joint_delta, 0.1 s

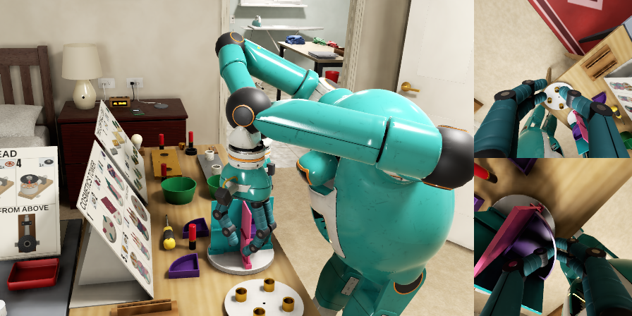R joints 127 45 -107 131 -78 57 58, 291 -58 932, -3 -3 -100, -72 -69 4, 0, tips 0 -4 143, 12 9 145, -12 9 146. L joints 112 91 -84 96 -70 97 -16, 452 390 1101, 1 -1 -100, 70 -71 1, 18, tips 0 18 146, 12 -17 146, -12 -17 146. Torso joints 463. Base. Camera 628 1048 1524, -22 -90 -37, -97 23 3

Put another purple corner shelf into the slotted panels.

R495488498488497501500500t500520487i500482491m500479489 L500500500500500500500501t500501499i500500500m500500500
